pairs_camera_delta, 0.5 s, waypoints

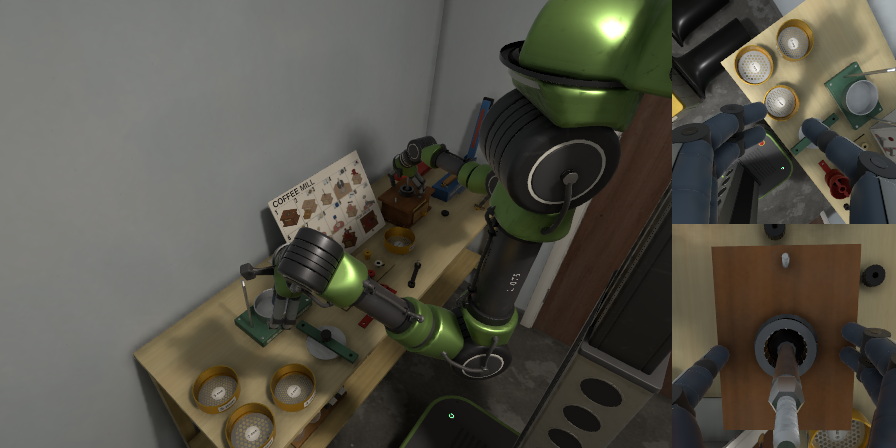R 264 -134 1529, 19 59 78, 81 35 -47, 97, tips 0 -58 145, 12 57 147, -12 57 147. L -110 162 775, -29 71 64, -15 -69 71, 30, tips 0 24 146, 12 -23 147, -12 -23 147. Base. Camera 1765, -1 -78 -62

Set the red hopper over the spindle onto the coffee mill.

R: position x=-10 y=-2 z=-49 rotation rx=+2.0 ry=-4.3 rz=-1.3 thumb thumb_x=+0 thumb_y=+0 thumb_z=+0 index index_x=+0 index_y=+0 index_z=+0 middle middle_x=+0 middle_y=+0 middle_z=+0 | L: position x=+0 y=+0 z=+0 grip=+1 thumb thumb_x=+0 thumb_y=+0 thumb_z=+0 index index_x=+0 index_y=+0 index_z=+0 middle middle_x=+0 middle_y=+0 middle_z=+0 | base forward=+0 left=+0 turn_left=+0.0
